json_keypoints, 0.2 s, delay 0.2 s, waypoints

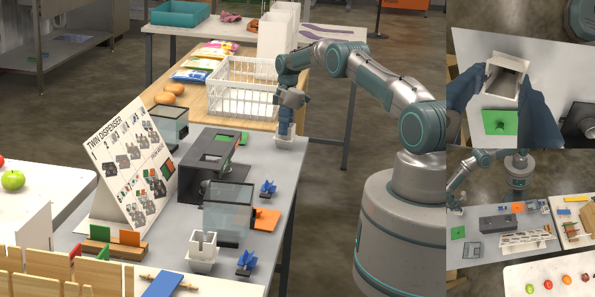R 558 -557 74, 0 0 -100, 0 100 0, 59. Base. Camera -29 1536 888, 34 -86 -38, -92 -38 4
{"arm": {"points": [558.9, -556.5, 194.4, 558.5, -596.0, 74.5, 558.4, -517.4, 74.4]}, "base": [0.0, 0.0, 0.000]}

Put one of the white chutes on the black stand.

{"arm": {"points": [557.7, -556.1, 204.9, 557.8, -590.4, 84.9, 557.7, -521.4, 85.0]}, "base": [-0.3, -0.1, 0.000]}
